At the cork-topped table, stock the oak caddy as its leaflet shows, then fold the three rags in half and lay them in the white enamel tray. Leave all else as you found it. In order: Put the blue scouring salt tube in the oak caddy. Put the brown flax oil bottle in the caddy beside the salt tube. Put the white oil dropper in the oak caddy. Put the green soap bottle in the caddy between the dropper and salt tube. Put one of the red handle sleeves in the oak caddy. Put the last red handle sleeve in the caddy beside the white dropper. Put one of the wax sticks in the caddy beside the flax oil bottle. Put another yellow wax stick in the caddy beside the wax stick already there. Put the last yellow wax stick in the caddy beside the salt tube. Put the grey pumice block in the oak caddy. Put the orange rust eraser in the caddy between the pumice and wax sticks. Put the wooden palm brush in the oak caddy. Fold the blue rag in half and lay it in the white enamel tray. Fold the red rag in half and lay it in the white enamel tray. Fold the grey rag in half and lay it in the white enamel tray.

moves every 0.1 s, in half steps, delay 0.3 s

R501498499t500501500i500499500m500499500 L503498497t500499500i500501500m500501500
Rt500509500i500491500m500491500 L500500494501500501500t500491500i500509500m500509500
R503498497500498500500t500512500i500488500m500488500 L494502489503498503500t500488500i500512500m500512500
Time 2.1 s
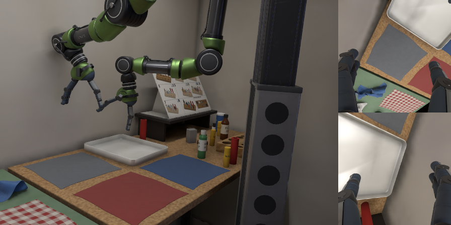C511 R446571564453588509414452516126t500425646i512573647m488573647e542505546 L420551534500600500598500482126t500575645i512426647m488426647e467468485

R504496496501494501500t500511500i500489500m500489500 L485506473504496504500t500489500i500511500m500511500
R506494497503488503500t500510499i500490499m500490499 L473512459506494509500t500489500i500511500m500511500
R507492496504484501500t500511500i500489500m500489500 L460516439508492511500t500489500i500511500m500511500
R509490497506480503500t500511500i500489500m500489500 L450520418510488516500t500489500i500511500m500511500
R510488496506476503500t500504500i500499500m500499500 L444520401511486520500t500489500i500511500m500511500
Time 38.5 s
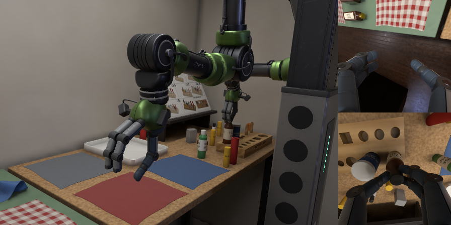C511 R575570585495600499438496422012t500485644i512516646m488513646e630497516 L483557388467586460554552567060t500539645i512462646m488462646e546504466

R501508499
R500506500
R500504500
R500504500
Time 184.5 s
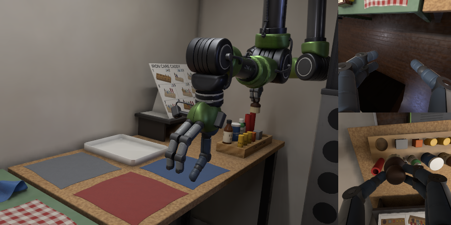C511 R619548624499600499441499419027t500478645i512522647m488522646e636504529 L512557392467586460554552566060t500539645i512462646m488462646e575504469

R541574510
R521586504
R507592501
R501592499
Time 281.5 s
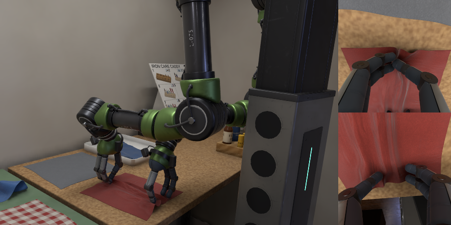C511 R500603455500600500561500579036t500472645i512525646m488525646e586538510 L458603478499600499561501579000t500505642i512493645m488493644e522536422

Rt500500501i500498501m500498501
Rt500496503i500501502m500501502
Rt500496503
Rt500497502i500502501m500502501
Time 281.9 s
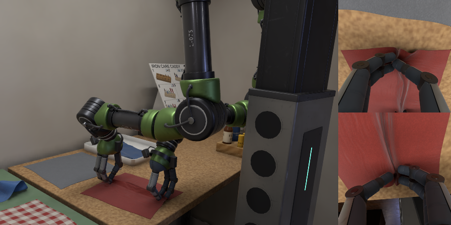C511 R501604455501600500561499579007t500489641i512513644m488513644e587538510 L458603478499600499561501579000t500505642i512493645m488493644e522536422

Rt500498502m500502502
Rt500497501i500503501
R500498500499500501500t500497501m500503501
R500494497497500503500t500495501i500504501m500505501
R497490494494498506500t500492501i500508501m500509501
R496486493493498507500t500492501i500508501m500509501
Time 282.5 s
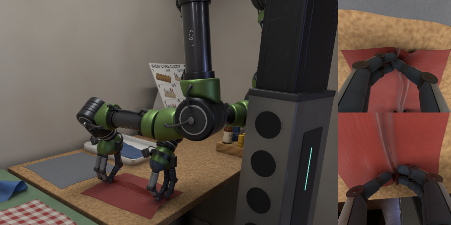C511 R501604455501600500561499579012t500484644i512515645m488513645e587538510 L458603478499600499561501579000t500505642i512493645m488493644e522536422

R494488491490500507500t500492501i500509501m500509501
R494490491490500507500
R494494491490500507500t500494500i500506500m500506500
R494496491493500507500i500504500
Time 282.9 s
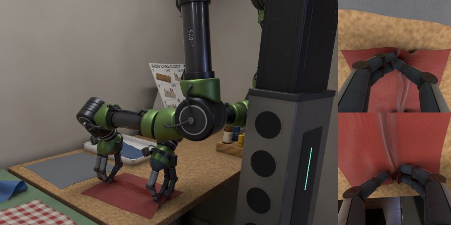C511 R500602455498600498560503580028t500477645i512522646m488522646e588538510 L458603478499600499561501579000t500505642i512493645m488493644e522536422

R496498493493500507500t500495500i500505500m500505500
R497498494
R499500496
R500502497
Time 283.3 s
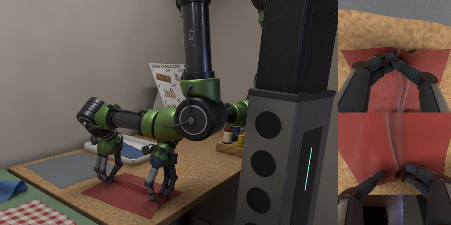C511 R499601453494599492560510579042t500470645i512529646m488529646e589538511 L458603478499600499561501579000t500505642i512493645m488493644e522536422

hold
R501502499
hold
hold
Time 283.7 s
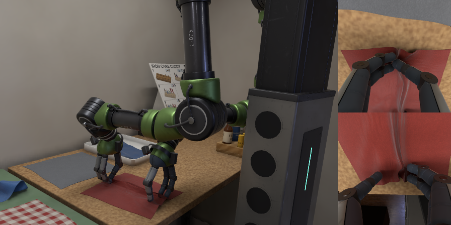C511 R499602452493599491560512579046t500468646i512531646m488531647e589538511 L458603478499600499561501579000t500505642i512493645m488493644e522536422

hold
R501502499
R501504499
hold
R501504501
hold
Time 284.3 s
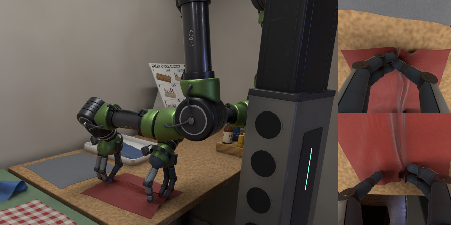C511 R499602452493599491560512579046t500468646i512531646m488531647e589538511 L458603478499600499561501579000t500505642i512493645m488493644e522536422

R504502504
R507502507
R510502510
R511504511
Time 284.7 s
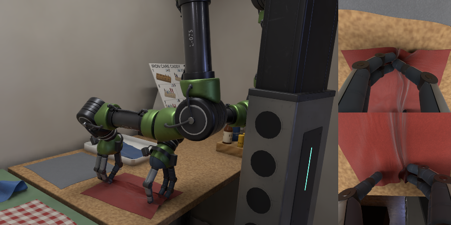C511 R499602452493599491560512579046t500468646i512531646m488531646e589538511 L458603478499600499561501579000t500505642i512493645m488493644e522536422

R511504514
R513504516m500503501
R514506517
R515506516i500503501m500505501
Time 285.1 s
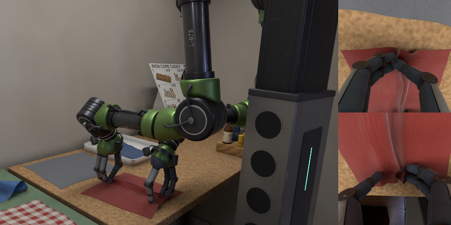C511 R500603454493599491560512579044t500468646i512529646m488529646e591537512 L458603478499600499561501579000t500505642i512493645m488493644e522536422

R515506516i500504501m500506501
R515506516500500500500m500507501
R515506516i500506502m500508502
R515508516i500507502m500509502
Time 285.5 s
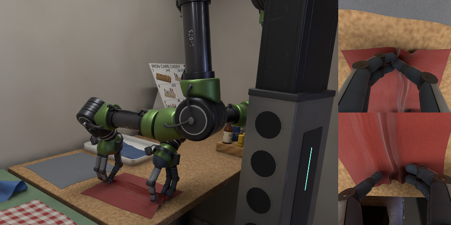C511 R501603456493599491560512579042t500468646i512528646m488527646e593537513 L458603478499600499561501579000t500505642i512493645m488493644e522536422

R514508514i500508502m500510502
R511508511m500510502
R511508509i500510502m500511502
R508508506m500512502
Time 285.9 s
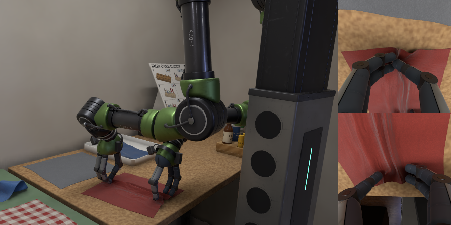C511 R503603458492599490560512579042t500468646i512527646m488527646e595537514 L458603478499600499561501579000t500505642i512493645m488493644e522536422

Ri500511502
R507508504i500512502m500513502
Ri500512501m500513502
Ri500513501m500513502
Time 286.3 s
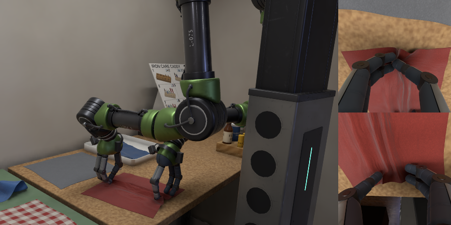C511 R503603459492599490560512579043t500468646i512528646m488528646e596537514 L458603478499600499561501579000t500505642i512493645m488493644e522536422

Rm500513502
Ri500511501m500513502
R507508504t500501500i500505501m500506501
R507502504501498499500t500504499i500498500m500499500
R506496503503498497500t500509498i500494499m500494499
R503488497504496496500t500515496i500489498m500489498
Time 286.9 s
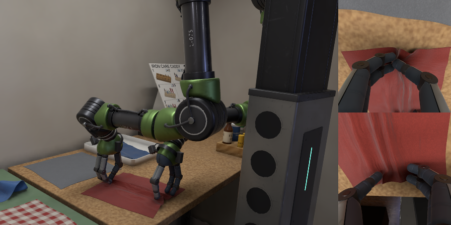C511 R503603459492599491560512579046t500468646i512532646m488529646e596537514 L458603478499600499561501579000t500505642i512493645m488493644e522536422

R497482491507494493500t500520493i500484496m500485496
R492482486509490492500t500517494i500485496m500485496
R489486483511488492500t500509498i500491498m500491498
R487494484510488493500t500488506i500506504m500508504
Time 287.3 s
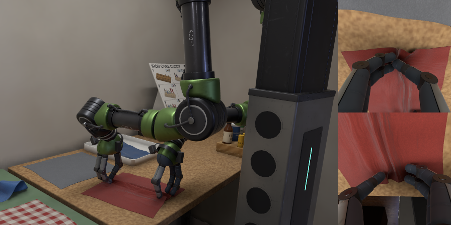C511 R504602459494600492559510580026t500479643i512523645m488521645e595537513 L458603478499600499561501579000t500505642i512493645m488493644e522536422

R490500487510490493500
R493506490509492494500
R497512491507494496500
R499514493
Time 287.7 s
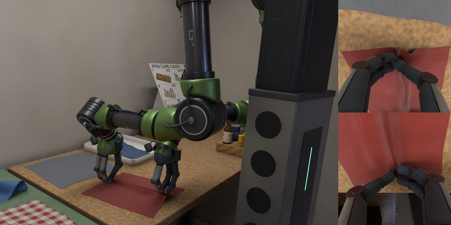C511 R502600457499600498555502584014t500485643i512516645m488516645e589538511 L458603478499600499561501579000t500505642i512493645m488493644e522536422

R500514497i500501500
R501512499501500499500
R501510501i500502501
hold
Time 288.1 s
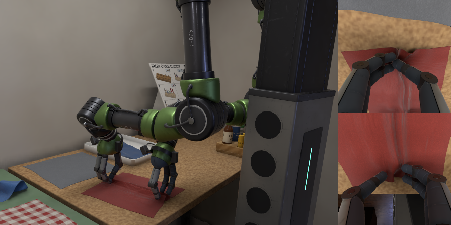C511 R501601456501600501552498585027t500477645i512521646m488522647e586538509 L458603478499600499561501579000t500505642i512493645m488493644e522536422

hold
hold
hold
R500502497501500501500
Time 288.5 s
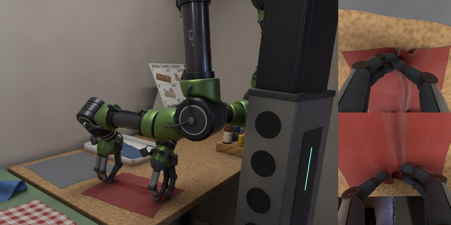C511 R501603456502600502552497585028t500477645i512522647m488522647e586538509 L458603478499600499561501579000t500505642i512493645m488493644e522536422

R497504494
R497506494
R499506496
Ri500499500
R501506499m500499500
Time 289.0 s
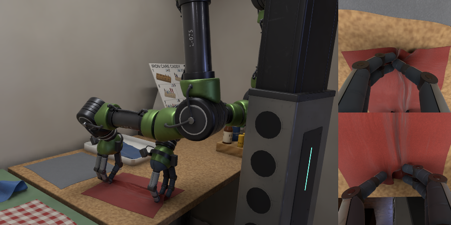C511 R501603455502600503552497585028t500477645i512523647m488522647e585538509 L458603478499600499561501579000t500505642i512493645m488493644e522536422

Rt500504499i500495499m500496499
R501504499t500509498i500492498m500492498
Rt500512496i500489497m500490497
Rt500512496i500487497m500489497
Rt500509496i500489497m500491497
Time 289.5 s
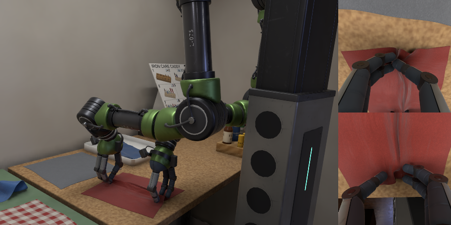C511 R501604455502600503552497585023t500481644i512522646m488519646e585538509 L458603478499600499561501579000t500505642i512493645m488493644e522536422

R501502499t500504499i500493499m500495499
R501504499t500499501i500498500m500499500
Rt500497502i500501501m500501501
Rt500496502m500502501
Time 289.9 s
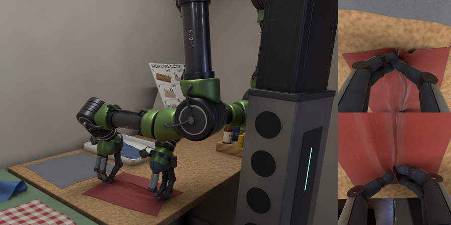C511 R501604455502600503552497585003t500491641i512512644m488511644e585538509 L458603478499600499561501579000t500505642i512493645m488493644e522536422

R503506500t500496503i500502502m500502502
Ri500503502m500503502
Rt500497502
R503506500t500496501m500503501
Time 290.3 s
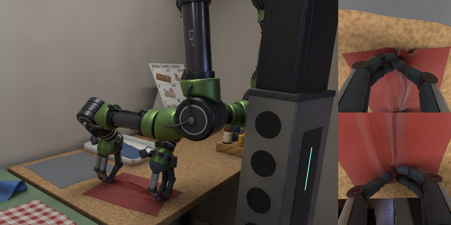C511 R501604455501600503552497585008t500487643i512513645m488512645e585538509 L458603478499600499561501579000t500505642i512493645m488493644e522536422

Rt500497501i500503501
R503504500t500496502i500503502m500503502
Rt500498502i500501502m500502502
Rt500501500i500499500m500499500
R504506501t500508497i500493498m500494498
Rt500510496i500492497m500492497
Rt500510496i500491497m500492497
R501504499t500510496i500490497m500491497
Rt500512494i500489496m500489496
Rt500514493i500487495m500487495
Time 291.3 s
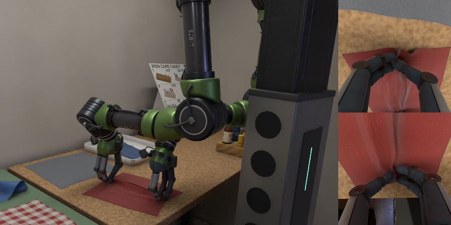C511 R501604455501600503552497585002t500491643i512511645m488510645e585538509 L458603478499600499561501579000t500505642i512493645m488493644e522536422

R501506499
Rt500514493
hold
R501504499
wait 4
R501502499i500487495 L500496500
R501498499 L501494501
R503490500499500501500 L503488503
R501482501i500487495 L504482504503498500500
R503472503496502501500t500514493 L503472506
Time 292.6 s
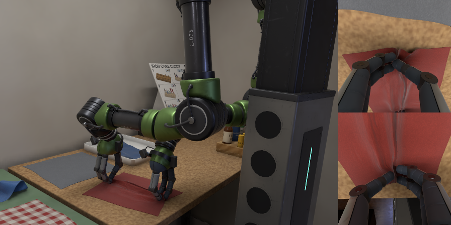C511 R501604455501600503552497585002t500492643i512511645m488510645e585538509 L458602478499600499561501579000t500505642i512493645m488493644e522536422

R503464506494502503500m500487494 L504466507504498499500
R504456507494504503500 L506460511504498499500
R504452510496502504500 L506456514504496499500
R503450511496502504500 L507454518503496500500
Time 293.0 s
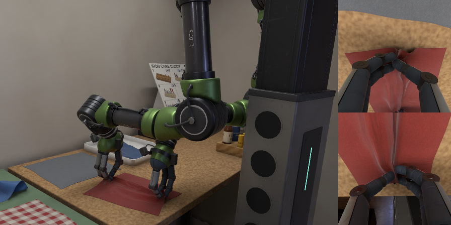C511 R501601455501600501553498585000t500492643i512510645m488510645e586538510 L458599478499600500561501579000t500505642i512493645m488493644e523536422

R503450511496502504500 L507452518
R501450513494502503500 L507452521503498503500
R503450514494504503500 L505452523
R501452516 L507454524
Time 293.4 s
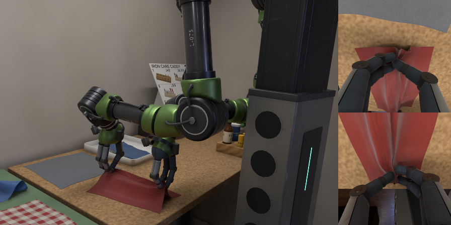C511 R501592457498600498554502584000t500492643i512510645m488510645e589538511 L459591481499600502559499581000t500505642i512493645m488493644e523536421

R501452516497502503500 L505454526503500503500
R501454518497502503500 L507454527
R501454521496502504500 L507456530503498503500
R503458525496504501500 L507458533
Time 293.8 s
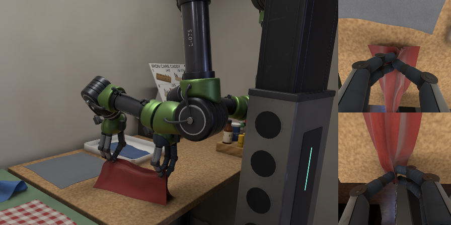C511 R501585459497600496555505583000t500492643i512509645m488510645e591537512 L460585485498600503559499581000t500505642i512493645m488493644e522536421

R504460527 L508460534
R504464530 L508462537500500503500
R505466531500502500500 L511466540
R507468535501504499500 L511468543499502504500
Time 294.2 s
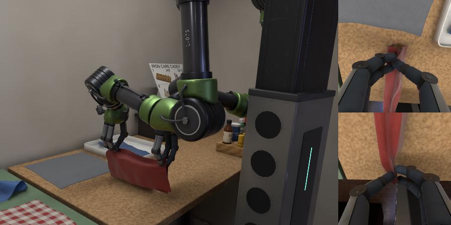C511 R501578463495600493556508582000t500492643i512509645m488510645e593537512 L461578490497600504558499581000t500504642i512493645m488493644e519536421

R507470535 L511470543
R507474535500504497500 L511472543
R507476533 L510476538500502503500
R505480528 L510480533
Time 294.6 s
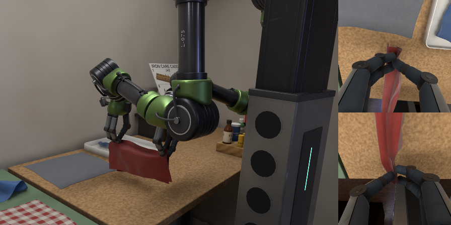C511 R502572468496600493558508581000t500492643i512509645m488510645e595537512 L462572496495600503559500581000t500504642i512493645m488493644e515537423

R505484523 L507484527
R504488516501502499500 L505488520
R504492510 L504492513500500500500
R503494506
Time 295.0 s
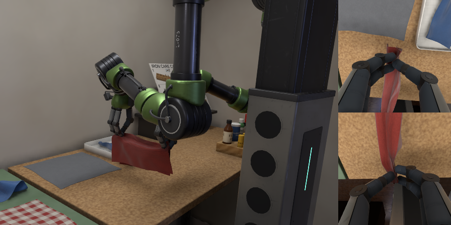C511 R502569474496600493559508580000t500492643i512509645m488510645e596537511 L463569502494600503559501581000t500504642i512493645m488493644e511537426

hold
hold
hold
R501500499
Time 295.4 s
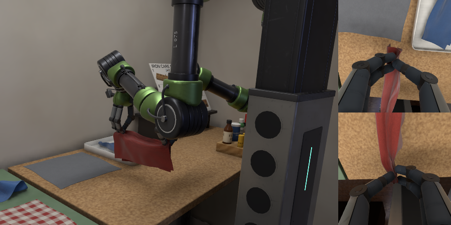C511 R502567476497600493560507580000t500492643i512509645m488510645e596537511 L463567505494600503559501581000t500504642i512493645m488493644e510537427

hold
hold
R503500497
hold
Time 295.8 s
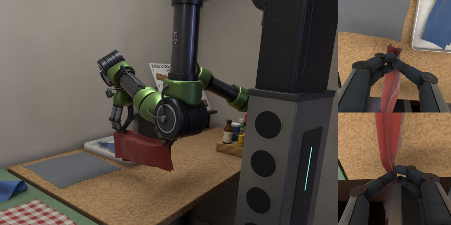C511 R502567476497600493560507580000t500492643i512509645m488510645e596537511 L463567505494600503559501580000t500504642i512493645m488493644e510537427

R503500497
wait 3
R499500501 L499498501
R496500504 L494498506
R487500510 L487498513500500503500
R480500517 L481498518
R470500527503500500500 L470498527
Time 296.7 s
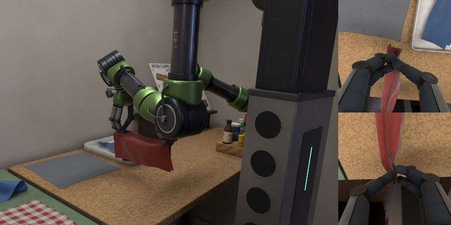C511 R502568476497600493560507580000t500492643i512509645m488510645e595537511 L463567505494600503559501580000t500504642i512493645m488493644e510537427

R462502535 L463498534501500501500
R453502541 L454498539503500503500
R449502545503500500500 L452498545
R447502546504498501500 L449498548503500506500
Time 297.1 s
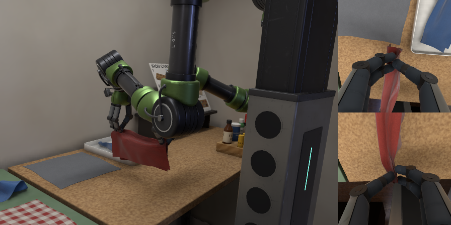C511 R498568480497600494560506580000t500492643i512509645m488510645e592537510 L459567509493600503559502580000t500504642i512493645m488493644e506538431

R447502546 L447498549
R449504548504500501500 L447498549503500506500
R447504549504500501500 L449498550
R449504550504500501500 L450498552504500504500
